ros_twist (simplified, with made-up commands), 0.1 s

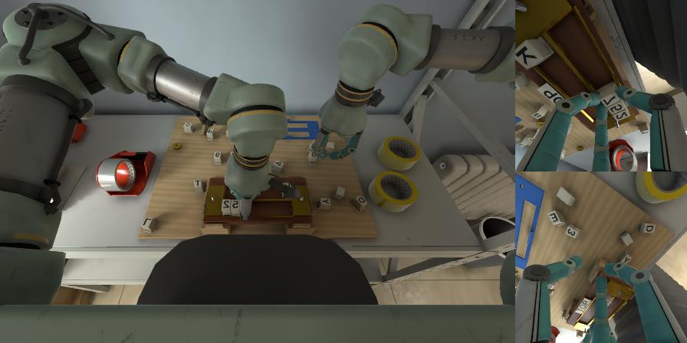R 427 -169 1040, 0 0 -100, -100 0 0, 29, tips 0 -39 146, 12 7 146, -12 7 146. L 326 28 995, 1 12 -99, -100 2 -1, 20, tips 0 34 146, 8 -5 146, -9 -4 146. Base. Head 0 54. Camera 99 -1 1416, 58 0 -81, 0 -100 0

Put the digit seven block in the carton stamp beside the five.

right_twist: {linear: {x: 0.000, y: 0.000, z: 0.000}, angular: {x: 0.00, y: 0.00, z: 0.00}}
right_gripper: {position: 0.028}
right_thumb: {thumb_x: 0.000, thumb_y: 0.000, thumb_z: 0.000}
right_index: {index_x: 0.000, index_y: 0.000, index_z: 0.000}
right_middle: {middle_x: 0.000, middle_y: 0.000, middle_z: 0.000}
left_twist: {linear: {x: 0.000, y: 0.000, z: 0.000}, angular: {x: 0.00, y: 0.00, z: 0.00}}
left_gripper: {position: 0.042}
left_thumb: {thumb_x: 0.000, thumb_y: 0.050, thumb_z: 0.000}
left_index: {index_x: 0.005, index_y: -0.012, index_z: -0.002}
left_middle: {middle_x: -0.004, middle_y: -0.012, middle_z: -0.002}
cmd_vel: {linear: {x: 0.000, y: 0.000}, angular: {z: 0.00}}
head: {pan: 0.00, tilt: 0.00}
